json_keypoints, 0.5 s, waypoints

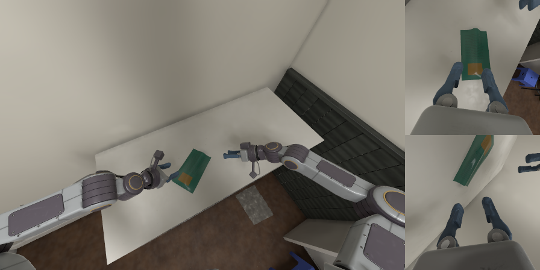R 436 -144 1042, 25 80 -54, -49 59 64, 35. L 383 103 1069, 41 -49 -77, -77 -64 0, 35. Base. Head -6 60. Camera 227 -6 1603, 49 -5 -87, -10 -99 0
{"right": {"points": [406.1, -240.2, 1106.9, 449.6, -160.0, 1024.2, 422.5, -127.7, 1059.7]}, "left": {"points": [333.7, 162.5, 1160.4, 362.4, 85.8, 1068.5, 404.3, 120.9, 1068.6]}, "base": [0.0, 0.0, 0.000], "head": [-0.101, 1.052]}

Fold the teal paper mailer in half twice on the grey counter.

{"right": {"points": [404.5, -241.4, 1107.0, 448.0, -161.3, 1024.2, 421.0, -128.9, 1059.7]}, "left": {"points": [332.5, 161.2, 1159.9, 361.0, 84.5, 1068.0, 402.9, 119.6, 1068.0]}, "base": [14.6, 10.8, 0.028], "head": [-0.103, 1.052]}
